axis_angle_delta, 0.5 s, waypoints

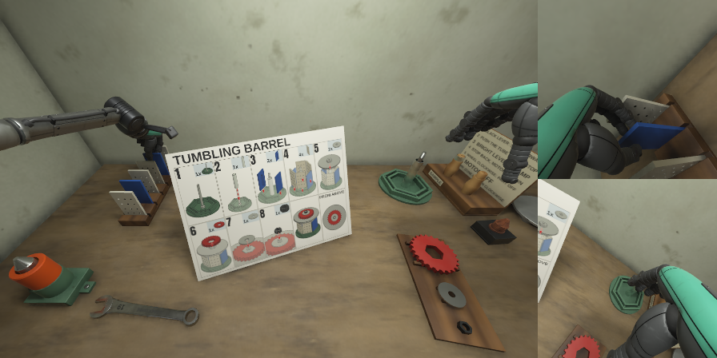R 410 -356 306, 0 0 -100, 100 0 0, 96, tips 15 -12 123, 21 106 124, 4 106 125, -13 107 122, -28 104 102. L 692 392 111, 0 34 -94, -100 1 0, 18, tips 15 -31 125, 24 -63 125, 6 -64 125, -10 -40 66, -21 -39 60. Base. Head 0 36. Camera 125 0 495, 76 0 -66, 0 -100 0

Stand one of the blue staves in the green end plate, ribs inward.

right position: 0.0 0.0 0.0; thumb: 0.0 0.0 0.0; index: 0.0 0.0 0.0; ring: 0.0 0.0 0.0
left position: 0.0 0.0 0.0; gripper: 0.0; thumb: 0.0 -0.9 0.0; index: 0.0 0.8 0.0; middle: 0.0 1.0 0.0; ring: 0.0 0.0 0.0; little: 0.1 0.0 0.0
base: 0.0 0.0 0.0
